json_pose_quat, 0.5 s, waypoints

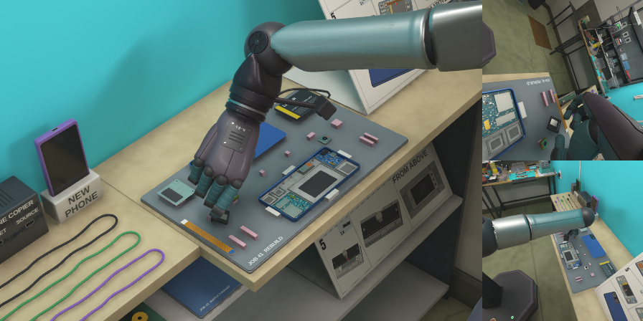R 624 55 32, 28 23 -93, -59 80 2, 16, tips 17 25 107, 17 69 108, 6 43 75, -10 41 66, -22 39 59. Camera -85 541 834, 61 -46 -64, -64 -76 -6
{"arm": {"position": [0.624, 0.055, 0.032], "rotation": [0.174, -0.306, 0.934, 0.068], "gripper": 0.016, "thumb": [0.017, 0.025, 0.107], "index": [0.017, 0.069, 0.108], "middle": [0.006, 0.043, 0.075], "ring": [-0.010, 0.041, 0.066], "little": [-0.022, 0.039, 0.059]}}

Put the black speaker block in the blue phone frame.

{"arm": {"position": [0.626, 0.064, 0.026], "rotation": [0.194, -0.365, 0.908, 0.065], "ring": [-0.010, 0.041, 0.067], "little": [-0.021, 0.039, 0.059]}}
